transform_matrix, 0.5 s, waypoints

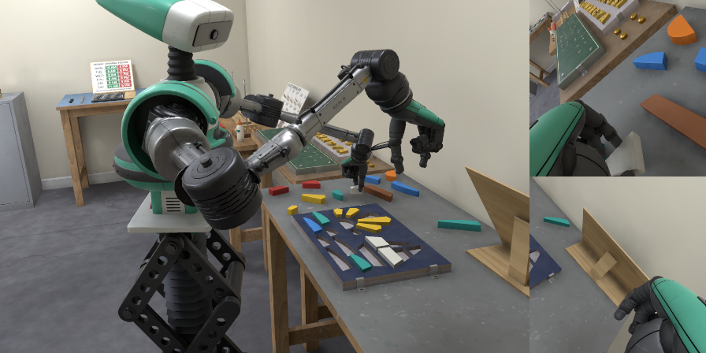R 477 -261 1219, 1 0 -100, 87 49 1, 27, tips 15 18 125, 15 76 126, 7 44 74, -10 40 66, -21 39 60. L 496 523 892, 0 3 -100, 18 -98 -3, 17, tips 15 -25 124, 15 -69 125, 6 -43 71, -10 -40 63, -21 -39 57. Base. Camera 233 -1201 1522, -4 95 -32, 100 2 -5
right matrix: -0.495 0.869 0.008 0.477 0.869 0.495 0.000 -0.261 -0.005 0.007 -1.000 1.219; gripper: 0.027; thumb: 0.015 0.018 0.125; index: 0.015 0.076 0.126; middle: 0.007 0.044 0.074; ring: -0.010 0.040 0.066; little: -0.021 0.039 0.060
left matrix: 0.984 0.179 0.002 0.496 0.178 -0.983 0.030 0.523 0.007 -0.029 -1.000 0.892; gripper: 0.017; thumb: 0.015 -0.025 0.124; index: 0.015 -0.069 0.125; middle: 0.006 -0.043 0.071; ring: -0.010 -0.040 0.063; little: -0.021 -0.039 0.057
base: 0.000 0.000 0.000

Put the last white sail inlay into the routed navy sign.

right matrix: -0.495 0.869 0.009 0.476 0.869 0.495 0.000 -0.262 -0.005 0.008 -1.000 1.219; little: -0.021 0.040 0.060
left matrix: 0.911 -0.411 0.021 0.515 -0.411 -0.911 0.026 0.428 0.009 -0.033 -0.999 0.918; gripper: 0.002; thumb: 0.015 -0.027 0.124; index: 0.015 -0.066 0.125; middle: 0.006 -0.043 0.069; ring: -0.010 -0.041 0.062; little: -0.021 -0.040 0.056
base: 0.000 0.000 -0.001
